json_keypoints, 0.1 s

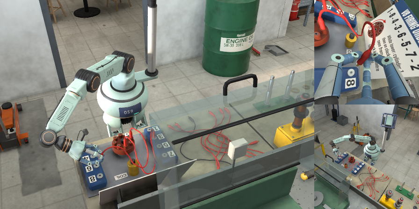R 551 -295 193, 33 80 -51, 92 -39 0, 6, tips 0 -20 145, 5 4 144, -6 4 145. Base. Camera 1617 -423 1280, -74 29 -60, 38 92 -3
{"arm": {"points": [511.2, -390.1, 253.6, 539.5, -289.6, 193.0, 563.3, -299.6, 192.9], "thumb": [0.0, -19.8, 145.4], "index": [4.6, 3.9, 144.3], "middle": [-5.6, 4.0, 144.9]}, "base": [0.0, 0.0, 0.000]}

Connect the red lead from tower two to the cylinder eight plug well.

{"arm": {"points": [495.5, -403.5, 199.3, 531.7, -296.2, 154.6, 567.4, -316.0, 154.7], "thumb": [0.0, 5.5, 131.2], "index": [-22.0, -12.5, 120.1], "middle": [21.9, -12.8, 120.0]}}
